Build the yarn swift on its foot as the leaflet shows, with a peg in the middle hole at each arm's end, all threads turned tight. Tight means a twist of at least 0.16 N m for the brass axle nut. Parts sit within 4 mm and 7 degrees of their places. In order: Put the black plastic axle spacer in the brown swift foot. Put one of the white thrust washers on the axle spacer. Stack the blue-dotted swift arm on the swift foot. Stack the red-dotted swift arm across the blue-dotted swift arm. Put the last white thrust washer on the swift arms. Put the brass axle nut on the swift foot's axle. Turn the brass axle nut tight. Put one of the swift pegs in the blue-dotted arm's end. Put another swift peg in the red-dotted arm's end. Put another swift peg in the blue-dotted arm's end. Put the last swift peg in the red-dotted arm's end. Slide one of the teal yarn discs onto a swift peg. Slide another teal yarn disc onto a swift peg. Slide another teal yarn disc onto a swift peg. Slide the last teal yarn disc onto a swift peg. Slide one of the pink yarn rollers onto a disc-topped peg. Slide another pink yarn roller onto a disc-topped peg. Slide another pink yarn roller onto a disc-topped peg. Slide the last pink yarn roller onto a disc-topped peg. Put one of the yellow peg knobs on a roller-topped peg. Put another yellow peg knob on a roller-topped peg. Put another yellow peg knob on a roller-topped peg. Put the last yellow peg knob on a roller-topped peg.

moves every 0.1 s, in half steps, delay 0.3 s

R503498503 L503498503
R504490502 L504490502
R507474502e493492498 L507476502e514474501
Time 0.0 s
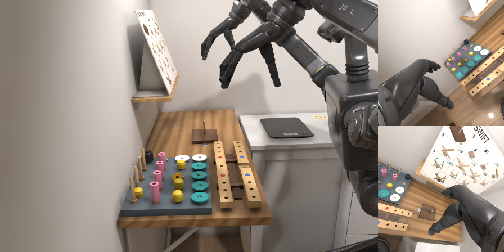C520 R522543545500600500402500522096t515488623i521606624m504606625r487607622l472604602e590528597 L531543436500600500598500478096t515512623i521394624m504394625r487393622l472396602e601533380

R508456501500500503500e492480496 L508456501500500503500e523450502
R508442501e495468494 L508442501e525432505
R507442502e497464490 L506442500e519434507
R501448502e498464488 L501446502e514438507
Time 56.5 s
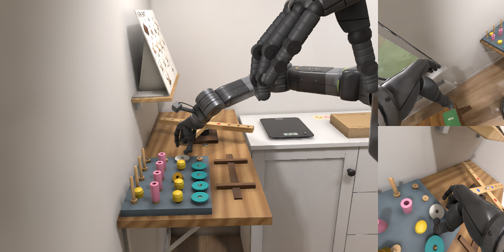C520 R484617508477597489457500590037t515511613i515583614m507544574r490540566l479539560e573561532 L532523338500600500600500493096t515512623i521394624m504394625r487393622l472396602e615506295

R503518500
R504536502
R504544502
R500534500t500503496i500497496
R500524500t501505493i501495493
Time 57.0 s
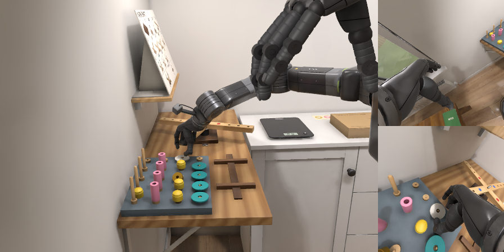C520 R484621508477597488457501590037t515511613i515583614m507544574r490540566l479539560e573563532 L532523338500600500600500493096t515512623i521394624m504394625r487393622l472396602e615506295

Rt501505494
R501500502t501504497i501496497
Rt500501500i500500501
Rt499502500i500497500m500500499r500500499l500500499
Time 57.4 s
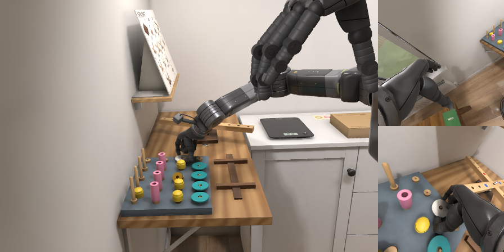C520 R484626508477597488457501590031t516515608i516578609m507544574r490540566l479539560e572565531 L532523338500600500600500493096t515512623i521394624m504394625r487393622l472396602e615506295

Rt499504500i500495500m500500497r500500497l501500497
Rt500504500
Rt501506499i501494498m500500497r500500497
R501498502i501495498m500500497r500500497l500500498
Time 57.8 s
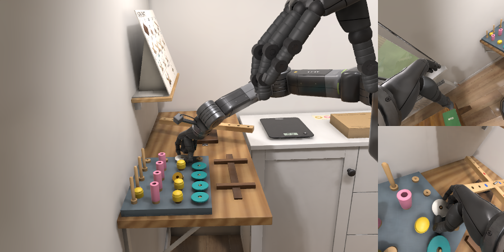C520 R484626508477597488457501590029t516516607i516578608m507544573r490540565l478539559e572565531 L532523338500600500600500493096t515512623i521394624m504394625r487393622l472396602e615506295

R501482502t500507498i501494498m500500497l500500498
R501462502t500508498i501493498m500500497r500500497l500500498
R504436507t500508498m500500497r500501497l501501498
R510424521500502500500
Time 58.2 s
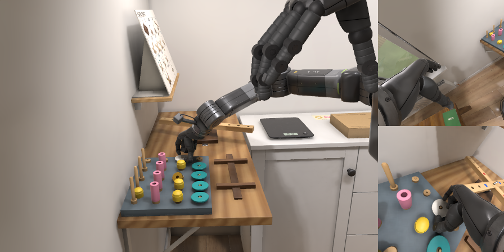C520 R484626508477597488457501590029t516517607i516577608m507544569r490540561l479539555e573565531 L532523338500600500600500493096t515512623i521394624m504394625r487393622l472396602e615506295

R519428550m500500497r500501498l500501498
R529444580500504500500
R536460601500504500500
R538472607500504500500m500501498r500501498l500501499
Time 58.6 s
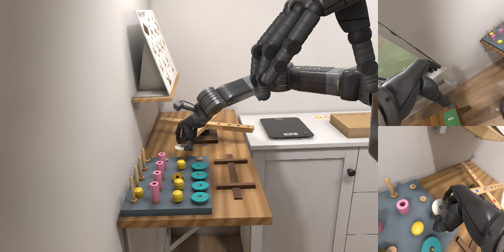C520 R485612512476597489458500591028t516517607i516577608m507544565r490541558l479540553e576560534 L532523338500600500600500493096t515512623i521394624m504394625r487393622l472396602e615506295

R539480608500504500500
R539484608500504500500
R538486609500504500500r499501499l500500499
R538488607500504500500
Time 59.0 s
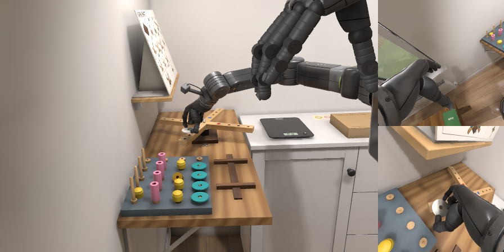C520 R493607533476597489460500592029t516517607i516577608m507545563r490542557l478541552e588558542 L532522339500600500600500493096t515512623i521394624m504394625r487393622l472396602e615506295

R538490609500506500500e554492520
R537494605
R533498595501504502500
R529502580
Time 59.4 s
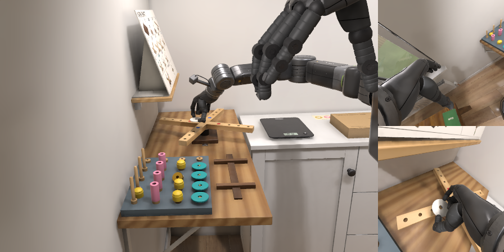C520 R499604551476597490463501593029t516517607i516577608m507545562r490542556l478542551e597558546 L532522339500600500600500493096t515512623i521394624m504394625r487393622l472396602e615506295

R521512556
R510518531
R503514510502502499500
hold
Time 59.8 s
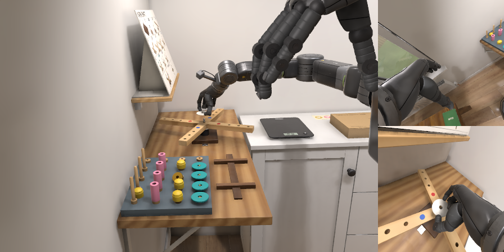C520 R506605571475596490465500594029t516517607i516577608m507545562r490542556l478541551e606558549 L532522339500600500600500493096t515512623i521394624m504394625r487393622l472396602e615506295

R499500498
R500498497500500500500
hold
R500500497
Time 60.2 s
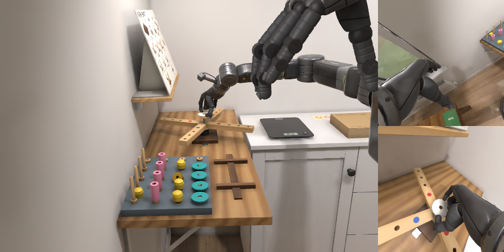C520 R506607572476597491465500594029t516517607i516577608m507545562r490542556l478541551e606558549 L532522339500600500600500493096t515512623i521394624m504394625r487393622l472396602e615506295

R499502496
R499506496
R497508497
R499512498
R499516498
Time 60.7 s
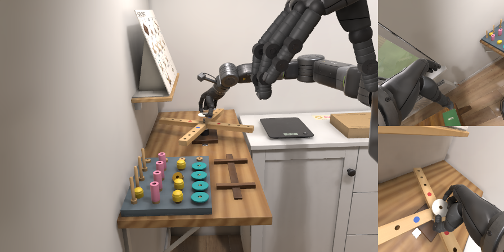C520 R506608572476597491465500594029t516517607i516577608m507545562r490542556l478541551e606558549 L532522339500600500600500493096t515512623i521394624m504394625r487393622l472396602e615506295

R502518499
R502518499
R502518499
R500518500
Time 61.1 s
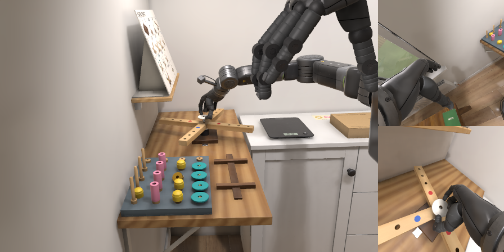C520 R506611572476597491465500594029t516517607i516577608m507545562r490542556l478541551e606559549 L532522339500600500600500493096t515512623i521394624m504394625r487393622l472396602e615506295

R499512498
R499506498
hold
hold
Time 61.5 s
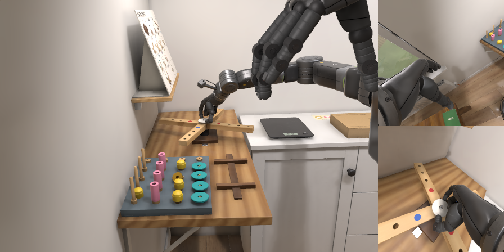C520 R506614572476597491465500594029t516517607i516577608m507545562r490542556l478541551e606560549 L532522339500600500600500493096t515512623i521394624m504394625r487393622l472396602e615506295

hold
Rt500504499i501496499
R500496497t500499500i500499500
R500494497i500501500
Rt500498501i500502500
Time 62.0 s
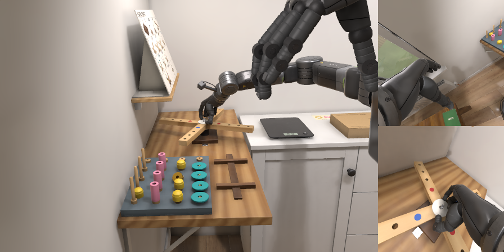C520 R506615572476597491465500594029t516517607i516577608m507545562r490542556l478541551e605560549 L532522339500600500600500493096t515512623i521394624m504394625r487393622l472396602e615506295

R500494500t499497502i499503502
R500492500t499495505i499505505m500499503r500499502l500499501
R500482500i499504506m500499507r500498506l501497503
R499470498m500499509r500499505l501498505
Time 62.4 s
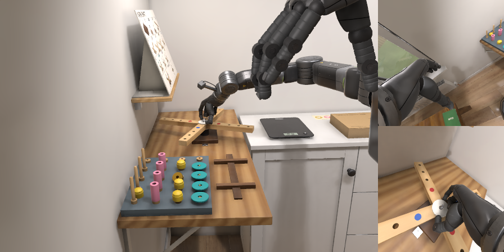C520 R506615572476597491465500594032t516515608i516579609m507545562r490542556l478541551e605560549 L532522339500600500600500493096t515512623i521394624m504394625r487393622l472396602e615506295

R499462498t500499502
R502464499m500500505r500500502
R502476499r500500502l500501503
hold
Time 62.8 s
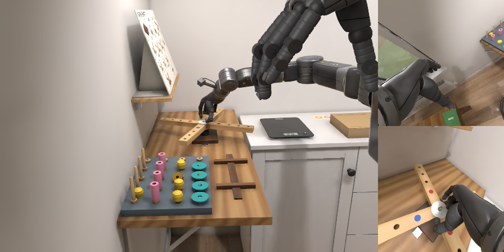C520 R506611572476597491465500594037t515511612i515583614m507543570r490541561l478539555e606559549 L532522339500600500600500493096t515512623i521394624m504394625r487393622l472396602e615506295

Rr500500502l500500503
Rr500500502
Rr500500502
Rt500499500i500501501
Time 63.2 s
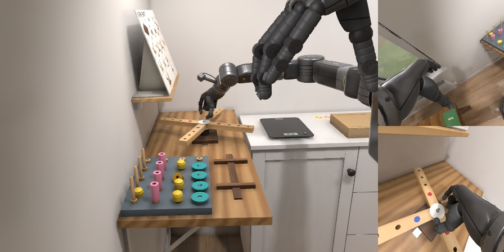C520 R506607572476597491465500594037t515511614i515583615m507543574r490541563l478540558e606558549 L532522339500600500600500493096t515512623i521394624m504394625r487393622l472396602e615506295

Rt500495505i499506506
Rt503488509i500514509
Rt499481509i500519507r500500501
Rt498483505i501515503
Rt499490500
Rt500496499
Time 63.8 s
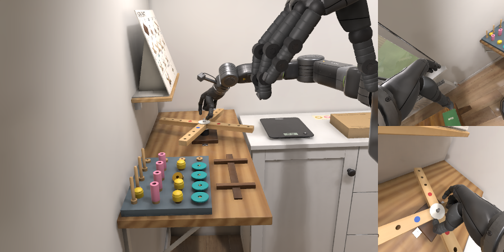C520 R506607572476597491465500594047t516505619i514591621m507543574r490541565l478539559e606558549 L532522339500600500600500493096t515512623i521394624m504394625r487393622l472396602e615506295

hold
hold
R495490478502496499500t500511501i500495501
R488482452503490495500t500516502i500489502
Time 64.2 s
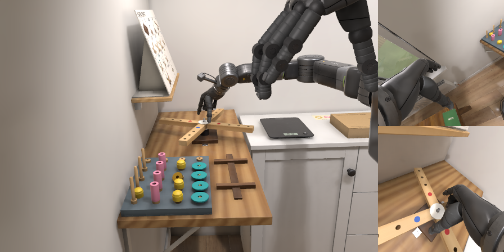C520 R506608572476597491465500594071t515489623i515606624m507543574r490541566l478539559e606558549 L532522339500600500600500493096t515512623i521394624m504394625r487393622l472396602e615506295

R478480419506482492500t500515501i500489501
R473488397511478488500t500512500i500487500
R470496384513472484500t500511500i500488500e456488485
R468500383513470484500t500512500i500488500
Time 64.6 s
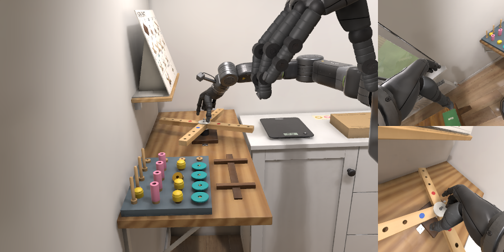C520 R504605564479597491460499592053t515502625i515596625m507543574r490541566l478539559e604558549 L532522339500600500600500493096t515512623i521394624m504394625r487393622l472396602e615506295

R468500385514466483500t500505500i500488500
R472504390514466483500t500503500i500495500
R472502393513466481500t500502500i500496500
R473502397513466481500i500498500
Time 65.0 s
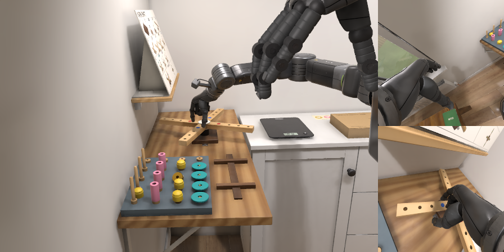C520 R499605544489599496445497583034t515514625i515582625m507543574r490541566l478539559e597556546 L532522339500600500600500493096t515512623i521394624m504394625r487393622l472396602e615506295

R473502397514466483500t500499500i500499500
R476502397514466483500t500504499i500494499r500500499l501500500
R474502396514466483500t500502500i500499500r500499500e436486452
R474504396514464483500t500504500i500497500
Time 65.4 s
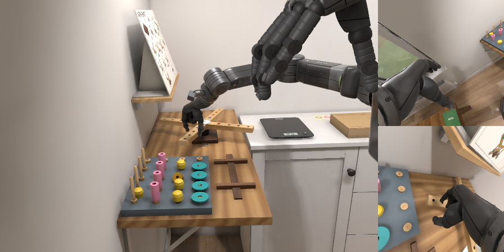C520 R494606521503600506424498565029t515516625i515576625m507543574r490541566l478539559e582555539 L532523338500600500600500493096t515512623i521394624m504394625r487393622l472396602e615506295

R472504393514466483500t499500500i500502500
R474506389514466483500t500499500i500502500
R472508384514468483500t500499500
R474510386513470484500
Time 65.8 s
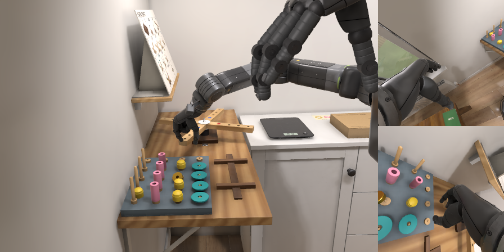C520 R489607501512598518411502545025t515519624i515574625m507543574r490540566l479539559e569553528 L532523338500600500600500493096t515512623i521394624m504394625r487393622l472396602e615506295

R476514394510474487500
R480518412508480491500
R486524441503488495500
R494524468503492497500
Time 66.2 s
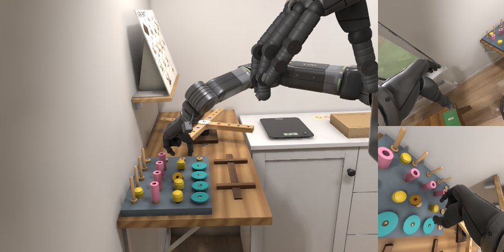C520 R484609481517594529405509529027t515518624i515576625m507543574r490540566l479539559e559552516 L532523338500600500600500493096t515512623i521394624m504394625r487393622l472396602e615506295

R499516490
R502506499500498500500
hold
hold
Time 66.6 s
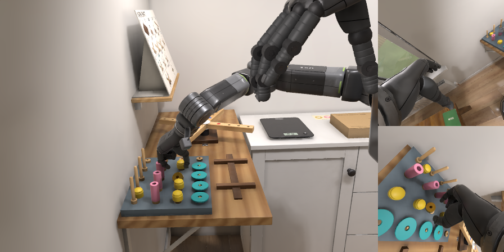C520 R481613470518592534403512521027t515518624i515576625m507543574r490540566l479539559e552554505 L531523338500600500600500493096t515512623i521394624m504394625r487393622l472396602e615506295

hold
hold
R503498503
R504498505
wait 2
R501498502
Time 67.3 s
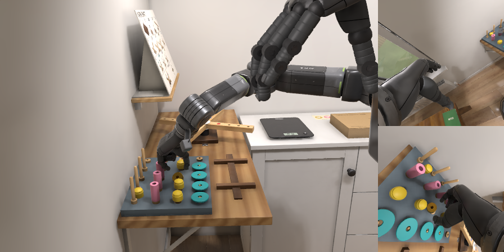C520 R481614470518592533403512520027t515518624i515576625m507543574r490540566l479539559e552554505 L532523338500600500600500493096t515512623i521394624m504394625r487393622l472396602e615506295

hold
R501502502
R500516503
R501532504
R501540504
R500534503t500503500i500498500
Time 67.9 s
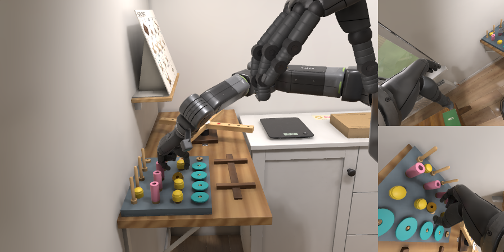C520 R481614470518592533403512520027t515518624i515576625m507543574r490540566l479539559e552555505 L532523338500600500600500493096t515512623i521394624m504394625r487393622l472396602e615506295

R501522502t500505500i500495500
R501508502t500505500
R503502503t500505500i500496500
R503500503t500504500i500496500
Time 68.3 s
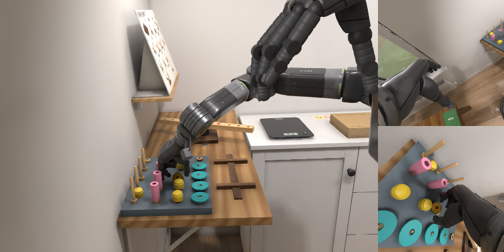C520 R481621471518592533403512520025t515519624i515575625m507543574r490540566l479539559e552558505 L531523338500600500600500493096t515512623i521394624m504394625r487393622l472396602e615506295

Rt500504500i500496500
R501500502t500501500i500499500
Rt500506499i501495499m500500499r500501499
Rt501511497i502489497m500500497r500500497l500500497
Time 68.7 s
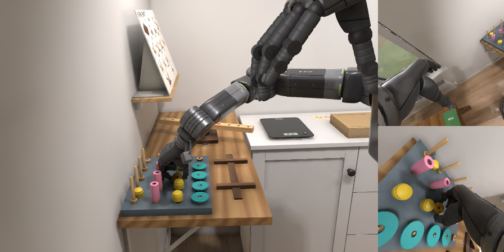C520 R481622471518592533403512520018t515524625i515571625m507543574r490540566l479539559e552559505 L532523338500600500600500493096t515512623i521394624m504394625r487393622l472396602e615506295

Rt501514496i502487497
R503490503m500500497r500500497
R505472503t501514497i501486497m500500497r500500497l501501498
R516458515497502503500m500500497l501501498
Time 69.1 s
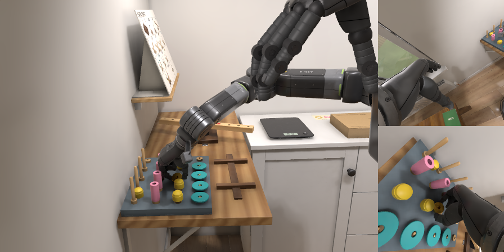C520 R481622471518592533403512520016t515526624i516569625m507544571r490540564l479539557e552559505 L532523338500600500600500493096t515512623i521394624m504394625r487393622l472396602e615506295

R537454537495504504500m500500497r500500497l501501498
R554460564491506505500m500500497l500500498
R563466583488508508500m500500497r500501497l500500498
R563472596485510510500
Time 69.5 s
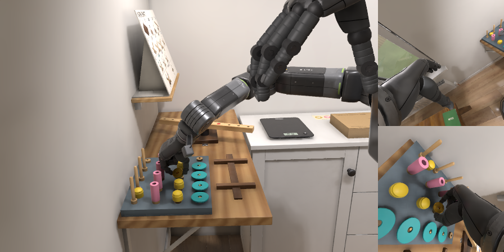C520 R484617474518593532403511521016t515526624i515569625m507544568r490540561l479540555e555556510 L531523338500600500600500493096t515512623i521394624m504394625r487393622l472396602e615506295

R561476600484512509500m500501497r500501498l500501498
R557476604482514510500
R551476606481514511500
R546478610481516511500r500501499l500501499
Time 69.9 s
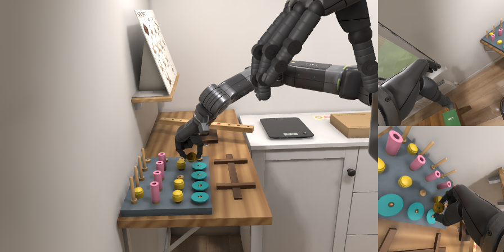C520 R494612488514596524404507526016t515526624i515569625m507544565r490541558l479540553e565554524 L532523338500600500600500493096t515512623i521394624m504394625r487393622l472396602e615506295

R542478611481516511500
R538480612481516511500
R533480613480514514500r499501499
R528482613480514514500
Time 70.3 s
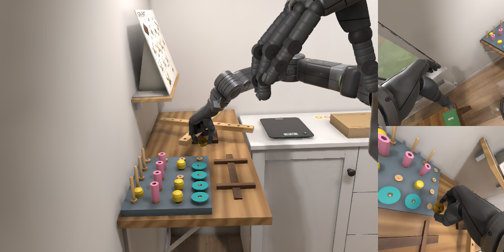C520 R505607512507599508407504536016t515526624i515569625m507545563r490542557l478542551e590555543 L532523338500600500600500493096t515512623i521394624m504394625r487393622l472396602e615506295

R522482615480516514500
R516482615481516511500
R510482617483514511500
R503484615483512511500
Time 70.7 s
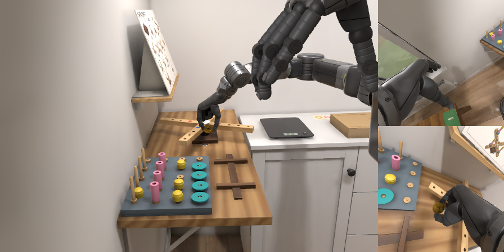C520 R510604531499600496410501543016t515526624i515569625m507545563r490542556l478542551e605556549 L532522339500600500600500493096t515512623i521394624m504394625r487393622l472396602e615506295

R496486616485512510500
R489490607487510509500e496494501
R482496594491508508500
R480502572494506505500
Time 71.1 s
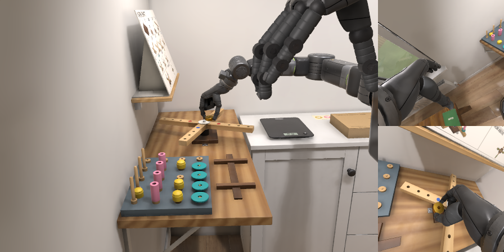C520 R511601557490598483415500552016t515526624i515569625m507545563r489542556l478542551e616557551 L532522339500600500600500493096t515512623i521394624m504394625r487393622l472396602e615506295

R482510547495504504500
R487508524
R494504508
hold
